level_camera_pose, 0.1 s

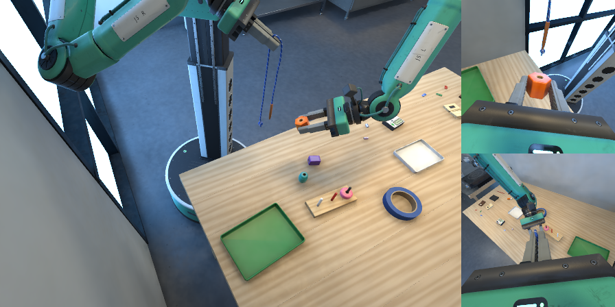R 96 320 548, 80 53 -27, -32 1 -95, 3. L 215 568 532, -86 48 13, 18 4 98, 39. Camera 816, 0 80 60, 100 0 0
R524580387580553473468501405003 L554642383414548513518504598039

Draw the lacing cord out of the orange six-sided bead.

R523593384574563474466501406000 L555645378421558519527505596029
